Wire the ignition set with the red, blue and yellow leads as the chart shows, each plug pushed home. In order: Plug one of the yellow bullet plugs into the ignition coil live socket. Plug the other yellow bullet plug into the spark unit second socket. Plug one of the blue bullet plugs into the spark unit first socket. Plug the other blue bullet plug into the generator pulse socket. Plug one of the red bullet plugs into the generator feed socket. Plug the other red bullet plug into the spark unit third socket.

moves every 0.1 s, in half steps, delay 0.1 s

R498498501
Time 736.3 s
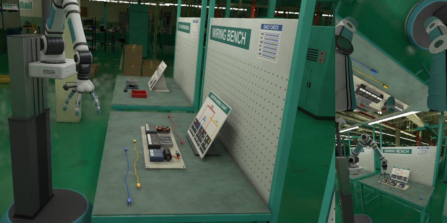C516 R404615648500600500510500599158t500410647i585472647m553573647r447573647l415472647e366472698

Ri502499499l498499499
Ri510497495l490497495
Ri519494489l481494489
Ri518494489l482494489
Ri516495489l484495489
Ri512496490l488496490
hold
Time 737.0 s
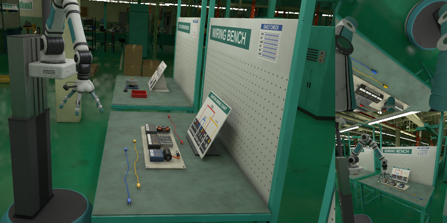C516 R404615648500600500510500599158t500410647i604466636m553573647r447573647l396466636e366472698

hold
Ri502500499l498500499
B501495500
B504483500
B507467500
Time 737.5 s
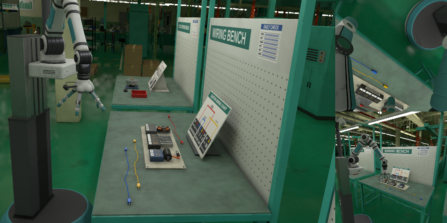C516 R404615647500600500510500599158t500410647i613463629m553573647r447573647l387463629e366472698

B510455500
B511451500
B510454500
B508463500
B505477500
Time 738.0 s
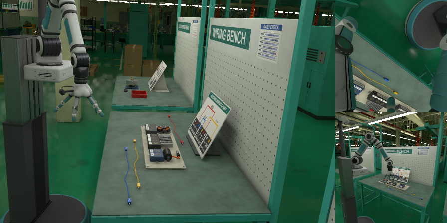C516 R407615623500600500510500599158t500410647i613464629m553573647r447573647l387464629e369472675

hold
hold
hold
hold
hold
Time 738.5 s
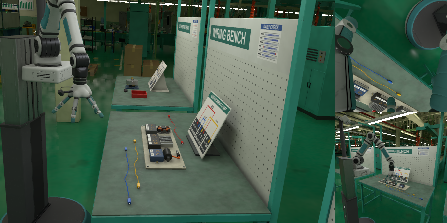C516 R407615619500600500510500599158t500410647i613464629m553573647r447573647l387464629e369472669

hold
hold
hold
hold
R498504501
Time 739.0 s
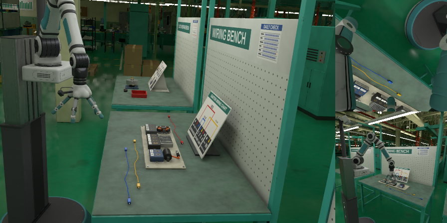C516 R407615618500600500510500599158t500410647i613464629m553573647r447573647l387464629e369472669

R498516501e500518500
R498532501e498534501
R498544501e502544499
R498548501e504546495
R498546501e502544496
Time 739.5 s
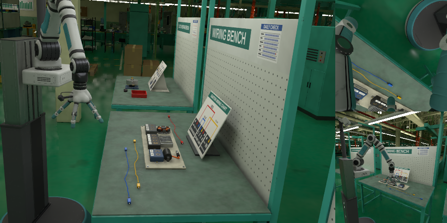C516 R407622618500600500510500599158t500410647i613464629m553573647r447573647l387464629e370479668

R498540501e500542500
R498540501e500542500
R498538501e498540501
R498538501e498540501
R498538501e500540500
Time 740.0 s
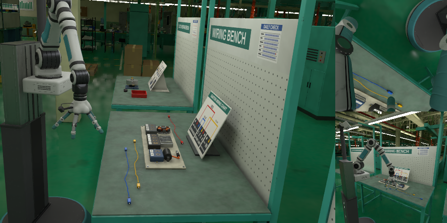C516 R407634618500600500510500599158t500410647i613464629m553573647r447573647l387464629e370491668

R498538501e500540500
R498534501e499538503
R498524501e494534509
R498510501
hold
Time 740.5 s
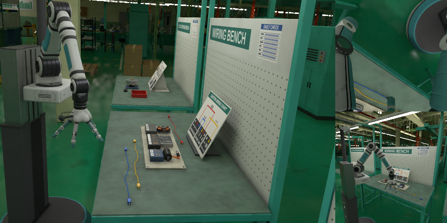C516 R407644618500600500510500599158t500410647i613464629m553573647r447573647l387464629e369501669

hold
hold
R498500501
Rt500502500m499499500r501499500
R503496501497498502500t500505500m497496500r503496500
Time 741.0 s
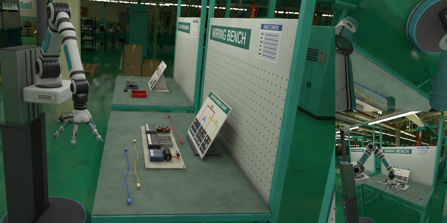C516 R407644618500600500510500599158t500410647i613464629m553573647r447573647l387464629e369502669

R506492498493496505500t500508500m495494500r505494500
R515488494489494505500t500510500m494492500r506492500
R525488490486492505500t500510500m494492500r506492500
R534490489486490505500t500508500m494491500r506491500
R537494487487490506500t500506500m494491500r506491500
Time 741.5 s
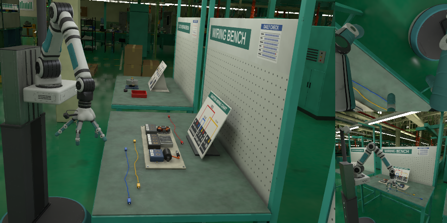C516 R412642616496600491505509599138t500423647i613464629m545563647r455563647l387464629e371501671

R542496483486490505500t500505500m494491500r506491500
R544500482485490503500t500506500m494491500r506491500
R545500481487492502500t500506500m494491500r506491500
R545500481488492501500t500507500m493491500r507491500
R545502481488492501500t500508500m493491500r507491500
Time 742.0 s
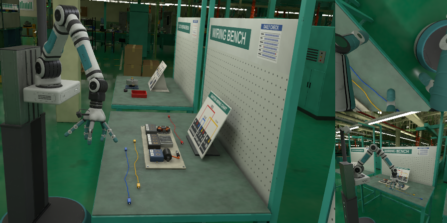C516 R424642611494597478495521598111t500432647i613464629m536549647r464549647l387464629e378505671

R545504481487494499500t500508500m493491500r507491500
R544506480487494499500t500509500m493491500r507491500
R544506480489494498500t500508500m493490500r507490500
R545504481489496498500t500509500m493490500r507490500
R545506481489496498500t500509500m493490500r507490500
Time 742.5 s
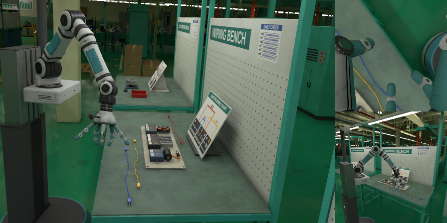C516 R437644605495595468490532594081t500445647i613464629m526536647r474536647l387464629e385510670

R545506481489496498500t500510500m493490500r507490500
R544508480491496497500t500511500m496495500r504495500
R545508481491494497500t500512499m496495499r504495499
R544508480488494496500t500512499
R544508480488496496500m499499500r501499500
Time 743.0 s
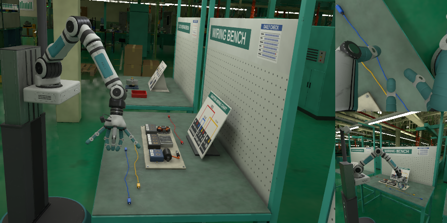C516 R450646599499591459486541590053t500461647i613464629m519526647r481526647l387464629e392516668

R545510481489496495500t500505498i499500501m496495498r504495498l501500501
R544510480489496495500t500500501i500499500m500499500r500499500l500499500
R544510480489496495500t500502501
R544512480489496495500t500502500m499498500r501498500
R543512481489498495500t500511496i497501503m494493497r505493497l503501503
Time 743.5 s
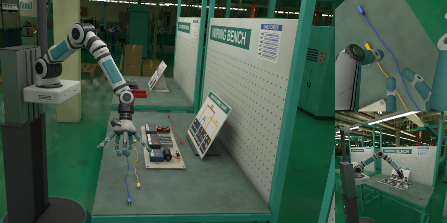C516 R463649592503586450485550585044t500468647i613463629m517523646r483523646l387463629e399524667

R543512481488498493500t500502500i500501500m501501500r499501500l500501500
R541514479487496495500i501500499m502503501r498503501l499500499
R541516479487496495500
R540518480486496493500i503499497l497499497
R532518483486496493500
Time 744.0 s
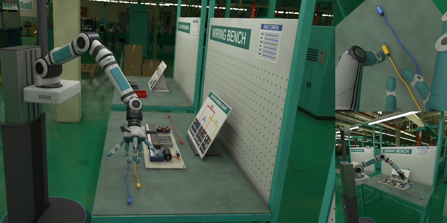C516 R476654586509580441485560579043t500471646i611464631m517524646r483523646l389464631e406534665

R524516486489496495500
R515512490492496496500
R507510493493498497500
hold
hold
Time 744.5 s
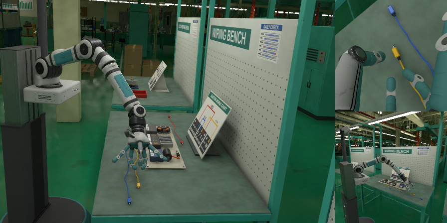C516 R481658583513575435485567573043t500471646i611464631m517524647r482524647l389464631e409542664

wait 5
R496496501
hold
hold
hold
R499504484
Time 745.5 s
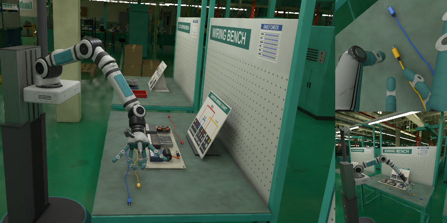C516 R481658583513575435485567573043t500471646i611464631m517524647r482524647l389464631e409542664

R500512468499502498500
R500518461500504500500
R500520461500506500500
R498526465
R498532472499504498500
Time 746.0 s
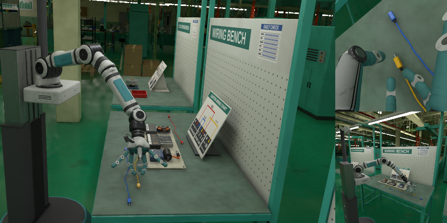C516 R481662575511575434487567573043t500471646i611464631m517524647r482524647l389464631e410549660

R500530483
R500526493500502500500
R499518498
R497512499
hold
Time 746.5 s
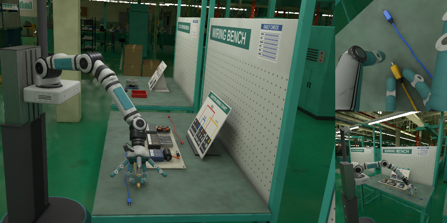C516 R481670570509575434489567574043t500471646i611464631m517524647r482524647l389464631e411559658

R498500501
hold
hold
R497502502
R497506502
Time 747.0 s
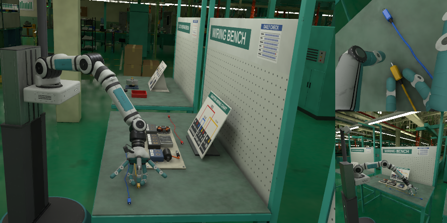C516 R482671570509574434489567574043t500471646i611464631m517524647r482524647l389464631e411559657

R498504501
hold
hold
R500504500t500501500i501499499m499500500r500501500l499499499
R501506502t500505498i500500499m497498499r502498499l500500499
R499508503t500510496i498501502m494494497r505494497l502501502
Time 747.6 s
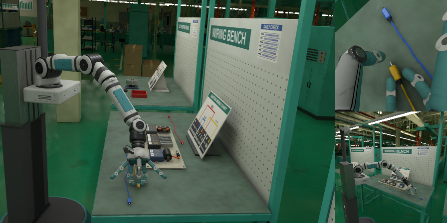C516 R482672570509575434489567574041t500471646i611464631m517522646r483522646l389464631e411560657

Rt500511495i495502505m494494497r505494497l505502505
R498506504t500513494i494502505m493492496r507492496l506502505
R498504504t500511495i494502505m493492496r507492496l506502505
R498506504t500508496i494502505m493493496r507493496l506502505
R498506504t500505498i494502504m493495496r507495497l506502504
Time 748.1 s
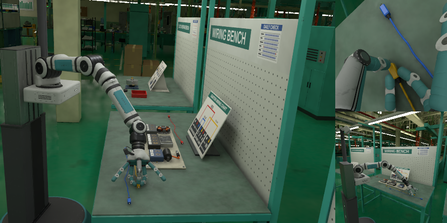C516 R482673571509575434489567574017t500486640i606466636m513513642r487513642l394466636e411562657

R499504506t500503499i494502504m493496497r507496497l506502504
R499504506t500502500m492497497
R498500504t500502500i494502503m492498498r508498498l506502503
R498494504t500502500i494502503l506502503
R498484504t500503500i494502503m491498498r509498498l506502503
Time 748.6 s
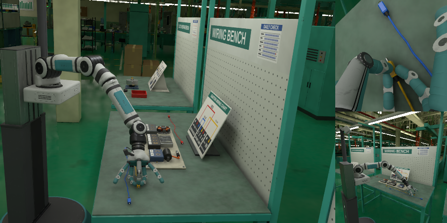C516 R482674571509575434489567574008t500492638i598468641m512507641r488507641l402468641e412562658

R499472503t500503500i494502503m490497497r509497497l506502503
R498458501m490496496r510496496
R498448501t500503499m489495495r510495495
R498450501
R498460501
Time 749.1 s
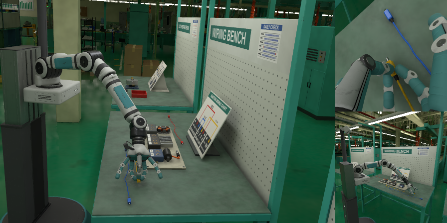C516 R482666572510574434489567574006t500495638i590471645m512506642r488507642l410471645e411555659

R497478502r511496495
hold
hold
R501486504503508498500t500504497m488495493r513494493
R502472511511516495500t500506496m487493492r514493492
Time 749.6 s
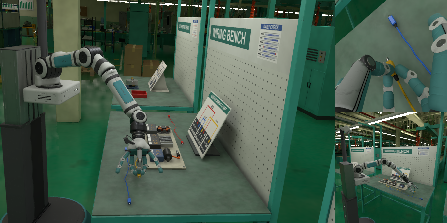C516 R482661572510575434489567574005t500495638i590471645m512506643r488506642l410471645e410551659

R508460529519520492500
R512456553526522492500t500504497m486493491
R519458577533520492500
R523462594538518491500t500503498r514493491
R526470601540514492500
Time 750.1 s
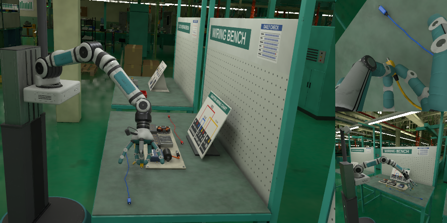C516 R484652583504586449508551586004t500497637i590471645m512506642r488506642l410471645e409544663

R525478604542510493500m485493491r515493491
R525484604543508492500
R525488604545506491500
R525492604548506489500
R524498602551506489500r515494491
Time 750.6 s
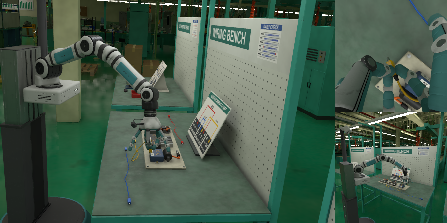C516 R492647612508598484520514597004t500497637i590471645m512506642r488506642l410471645e409538668

R522504592553506488500
R517510578553508486500r516494491
R511514555549508486500m484494491
R506514534541508486500
R501514519533508487500t500502499
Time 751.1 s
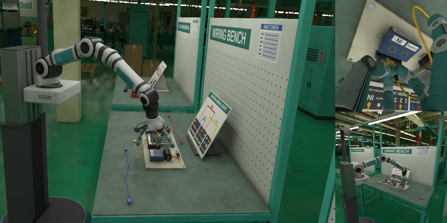C516 R498649636519594528525467591004t500497637i590471645m512506642r488506642l410471645e410541665

R497510507523508491500
R498506504515506494500
R498504501511504495500
hold
Rr517494491
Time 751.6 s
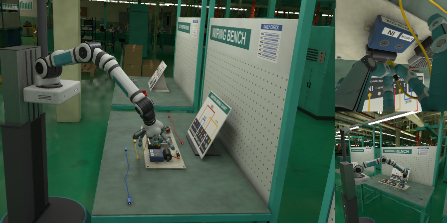C516 R499651639528585545527448581004t500497637i590471645m512506642r488506642l410471645e409546661

Rm483494491
Rr517494490
Rm483494490
hold
Rr518494490
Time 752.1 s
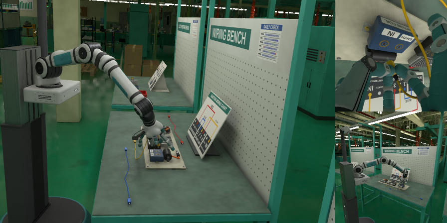C516 R499652639529584546527447580004t500497637i590471645m512506643r489506643l410471645e409546660

R499508503
R499520503
R499526503m482494490
R498528501500502500500
R497524502t500501499
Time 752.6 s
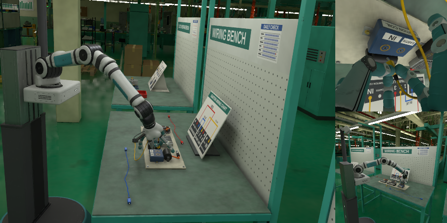C516 R499656640529584546527447580004t500497637i590471645m512506643r489506643l410471645e410549660

R498516501
R498510501
R498508501m482495490
R498506501t500501500r519495489
R497504499
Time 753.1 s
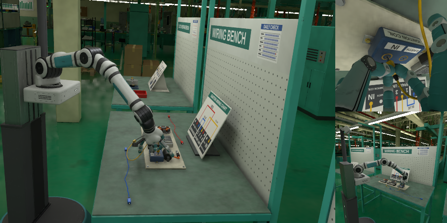C516 R499661640529584546528447580004t500497637i590471645m512506643r489506642l410471645e410552660

R498504497
R499506496m481495489
R499508496t500506496m486492492r513492492
R499508496
hold
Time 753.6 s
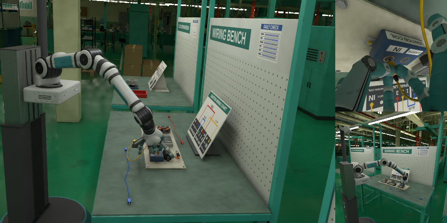C516 R500662639529584546528447580004t500497637i590471645m512506642r489506642l410471645e411554659

hold
Rt500505497m486491491r514492492
hold
Rr513491492
R497500502495500503500t500500499i504499498m489495494r510495494l496499498
